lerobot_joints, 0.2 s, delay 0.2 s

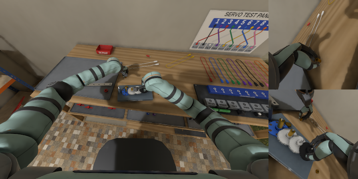R joints 45 26 -43 113 56 -118 95, 484 -59 75, 0 0 -100, 100 7 0, 29, tips 13 19 105, 20 60 105, 5 60 105. L joints 66 31 -60 69 63 -61 49, 637 81 23, 0 0 -100, -93 36 0, 12, tips 13 -26 104, 20 -52 105, 6 -49 105. Torso joints 239. Base. Head 1 48. Camera 139 1 553, 57 1 -82, 1 -100 0
{"right_j1.pos": 45.5, "right_j2.pos": 25.5, "right_j3.pos": -42.6, "right_j4.pos": 112.7, "right_j5.pos": 55.7, "right_j6.pos": -117.9, "right_j7.pos": 95.3, "right_grip.pos": 36, "right_thumb_x.pos": 12.6, "right_thumb_y.pos": 18.8, "right_thumb_z.pos": 104.8, "right_index_x.pos": 20.1, "right_index_y.pos": 60.1, "right_index_z.pos": 105.2, "right_middle_x.pos": 5.4, "right_middle_y.pos": 60.2, "right_middle_z.pos": 105.0, "left_j1.pos": 66.3, "left_j2.pos": 31.2, "left_j3.pos": -59.7, "left_j4.pos": 68.5, "left_j5.pos": 63.0, "left_j6.pos": -60.6, "left_j7.pos": 49.1, "left_grip.pos": 15, "left_thumb_x.pos": 13.3, "left_thumb_y.pos": -25.7, "left_thumb_z.pos": 104.0, "left_index_x.pos": 20.4, "left_index_y.pos": -51.9, "left_index_z.pos": 105.0, "left_middle_x.pos": 5.7, "left_middle_y.pos": -49.4, "left_middle_z.pos": 105.3, "t1.pos": 239.4, "forward.pos": 0.0, "left.pos": 0.0, "turn_left.pos": 0.0, "pan.pos": 0.8, "tilt.pos": 48.0}

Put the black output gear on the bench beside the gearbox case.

{"right_j1.pos": 44.8, "right_j2.pos": 25.7, "right_j3.pos": -43.2, "right_j4.pos": 112.1, "right_j5.pos": 54.1, "right_j6.pos": -115.9, "right_j7.pos": 94.5, "right_grip.pos": 15, "right_thumb_x.pos": 12.7, "right_thumb_y.pos": 29.2, "right_thumb_z.pos": 104.9, "right_index_x.pos": 20.1, "right_index_y.pos": 51.6, "right_index_z.pos": 105.3, "right_middle_x.pos": 5.4, "right_middle_y.pos": 51.7, "right_middle_z.pos": 105.1, "left_j1.pos": 67.7, "left_j2.pos": 32.6, "left_j3.pos": -58.8, "left_j4.pos": 71.0, "left_j5.pos": 65.3, "left_j6.pos": -63.9, "left_j7.pos": 50.3, "left_grip.pos": 32, "left_thumb_x.pos": 13.3, "left_thumb_y.pos": -19.3, "left_thumb_z.pos": 104.0, "left_index_x.pos": 20.4, "left_index_y.pos": -58.0, "left_index_z.pos": 105.0, "left_middle_x.pos": 5.7, "left_middle_y.pos": -58.4, "left_middle_z.pos": 105.2, "t1.pos": 239.4, "forward.pos": 0.0, "left.pos": 0.0, "turn_left.pos": 0.0, "pan.pos": 0.8, "tilt.pos": 48.0}
